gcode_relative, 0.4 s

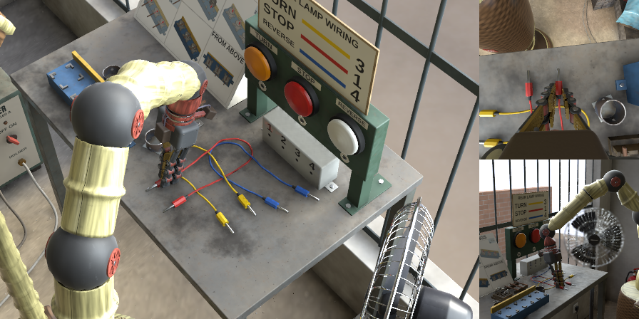R 367 364 875, -26 -3 -96, -10 100 -1, 15. Camera -31 -650 2345, 30 52 -80, 86 -51 0

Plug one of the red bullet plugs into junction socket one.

G91 G1 X10.2 Y-5.6 Z33.1 A4.9 B-2.9 C-12.0 S0.3
